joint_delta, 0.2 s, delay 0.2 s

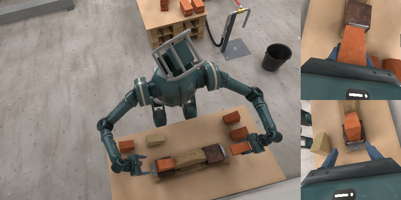R joints 41 61 -29 95 -75 93 -68, 442 -289 180, -3 62 -79, 100 6 1, 83. L joints 37 56 -27 87 -81 93 -75, 461 308 124, -2 -61 -79, -100 3 0, 54. Torso joints 378. Base. Camera 679 -173 1338, -50 0 -86, 19 97 -12

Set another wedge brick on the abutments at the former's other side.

R433601542412562545332500 L512456489640466465684490 B500500500
